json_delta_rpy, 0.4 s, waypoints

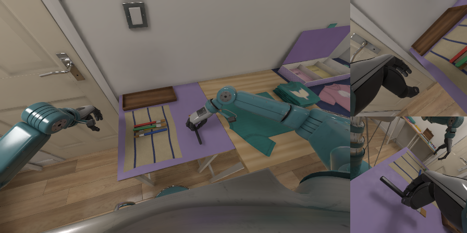R 404 -186 52, 0 -1 -100, 3 100 -1, 8, tips 15 35 124, 21 58 125, 4 59 125. L 499 261 113, 0 0 -100, -100 2 0, 44, tips 15 -18 124, 21 -77 125, 4 -77 125. Base. Camera 140 -17 569, 56 -13 -82, -23 -97 0

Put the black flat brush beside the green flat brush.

{"right": {"position": {"x": 32.2, "y": 65.4, "z": 0.4}, "rotation": {"roll": 0.3, "pitch": 0.2, "yaw": -25.8}, "grip": 0.00, "thumb": {"thumb_x": 2.1, "thumb_y": 13.1, "thumb_z": -4.4}, "index": {"index_x": -0.5, "index_y": -8.9, "index_z": -3.3}, "middle": {"middle_x": 0.1, "middle_y": -3.9, "middle_z": -1.7}}, "left": {"position": {"x": 0.2, "y": -0.2, "z": 0.1}, "rotation": {"roll": -0.1, "pitch": -0.4, "yaw": 0.0}, "grip": 0.47, "thumb": {"thumb_x": 0.1, "thumb_y": 0.4, "thumb_z": 0.0}, "index": {"index_x": 0.0, "index_y": 0.1, "index_z": 0.3}, "middle": {"middle_x": 0.0, "middle_y": 0.0, "middle_z": 0.3}}, "base": {"forward": -0.2, "left": -0.4, "turn_left": 0.0}}
